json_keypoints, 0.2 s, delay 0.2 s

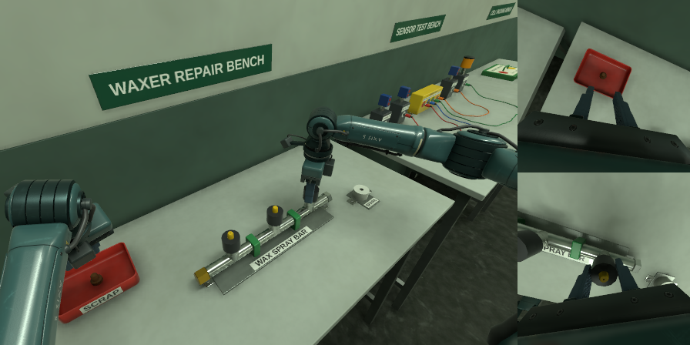R 578 -128 947, 0 0 -100, 61 -79 0, 41. L 613 400 1015, 44 14 -89, 29 -96 -1, 36. Base. Camera 193 275 1419, 68 -42 -60, -53 -85 -1
{"right": {"points": [578.0, -128.6, 1066.6, 559.8, -103.9, 946.7, 597.0, -152.2, 946.6]}, "left": {"points": [560.4, 383.0, 1121.5, 621.0, 373.0, 1014.8, 605.0, 426.3, 1015.2]}, "base": [0.0, 0.0, 0.000]}

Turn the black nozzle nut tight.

{"right": {"points": [578.1, -129.4, 1067.6, 583.4, -103.3, 947.8, 571.6, -153.1, 947.4]}, "left": {"points": [560.4, 382.9, 1121.8, 621.1, 372.9, 1015.0, 605.1, 426.2, 1015.5]}, "base": [-0.1, -0.1, 0.000]}
